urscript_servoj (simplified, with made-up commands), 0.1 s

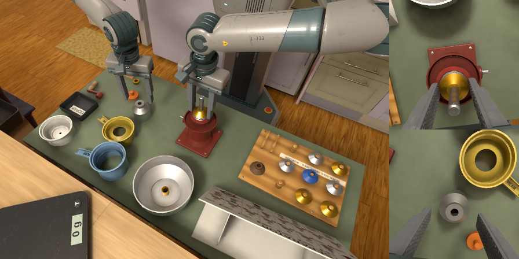R joints 93 39 -98 111 -90 83 -128, 562 -172 92, 0 0 -100, 35 -94 0, 76. L joints 108 23 -109 110 102 -73 83, 540 60 143, 0 0 -100, 1 -100 0, 50. Torso joints 536. Base. Camera 970 275 716, -51 -28 -82, -50 87 2
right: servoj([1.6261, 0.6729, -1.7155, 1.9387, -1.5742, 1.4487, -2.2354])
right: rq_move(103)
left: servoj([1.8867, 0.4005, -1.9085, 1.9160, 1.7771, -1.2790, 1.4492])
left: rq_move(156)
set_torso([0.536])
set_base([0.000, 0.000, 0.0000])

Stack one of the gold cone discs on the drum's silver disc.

right: servoj([1.6259, 0.6729, -1.7156, 1.9378, -1.5740, 1.4485, -2.2361])
left: servoj([1.8842, 0.4002, -1.9102, 1.9156, 1.7742, -1.2767, 1.4491])
left: rq_move(168)
set_base([0.000, 0.000, -0.0002])
